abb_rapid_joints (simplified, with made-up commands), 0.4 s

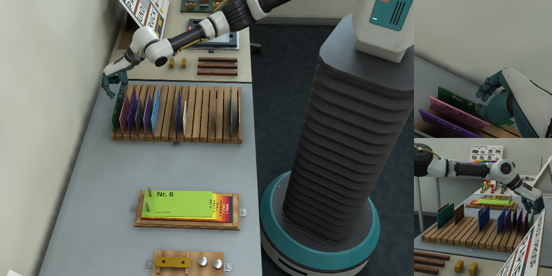R joints 14 52 56 34 -41 46, 437 -722 920, 26 7 -96, 50 -86 7, 9, tips 15 35 124, 24 59 126, 7 59 125, -10 41 66, -21 39 60. Torso joints 438. Base. Camera 1160 113 1853, -57 -36 -74, -54 84 0
MoveAbsJ [14.0,52.2,56.3,34.0,-41.3,46.4], v10, fine, tool0;
g_MoveTo 9.1;
Set_thumb [14.7,34.7,124.1];
Set_index [23.7,58.9,125.6];
Set_middle [6.8,58.7,124.8];
Set_ring [-9.8,40.6,66.1];
Set_little [-21.3,39.3,59.5];
Set_torso [438.5];
Set_base [0.0,0.0,0.0];

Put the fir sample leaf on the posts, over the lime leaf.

MoveAbsJ [13.7,52.0,56.6,33.7,-41.4,46.9], v10, fine, tool0;
g_MoveTo 9.0;
Set_thumb [14.7,34.5,124.1];
Set_index [23.7,58.3,125.6];
Set_middle [6.8,58.1,125.2];
Set_ring [-9.8,40.5,65.7];
Set_little [-21.1,39.5,59.5];
